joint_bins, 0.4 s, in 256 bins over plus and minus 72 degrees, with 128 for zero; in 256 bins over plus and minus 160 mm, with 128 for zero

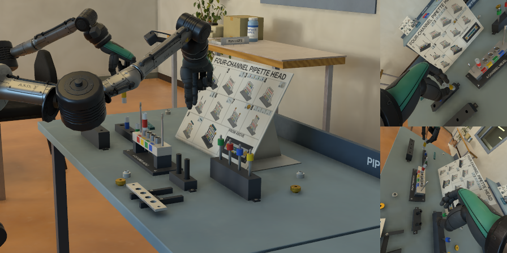R joints 83 41 -49 72 90 -85 -35, 612 -210 220, 1 1 -100, 49 87 1, 33, tips 15 23 124, 24 71 125, 6 71 125, -10 40 66, -22 39 60. L joints 77 50 -52 104 61 -82 32, 572 187 201, 0 0 -100, -97 22 0, 9, tips 15 -33 124, 24 -56 126, 6 -58 125, -10 -41 63, -21 -40 57. Torso joints 230. Base. Camera -50 -1624 548, 41 88 -24, 91 -42 0

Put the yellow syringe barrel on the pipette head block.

128 128 128 128 128 128 128 88 128 128 128 128 128 128 128 128 128 128 128 128 128 128 128 137 108 125 126 127 118 133 0 128 128 128 128 128 128 128 128 128 128 128 128 128 128 128 128 128 128 128
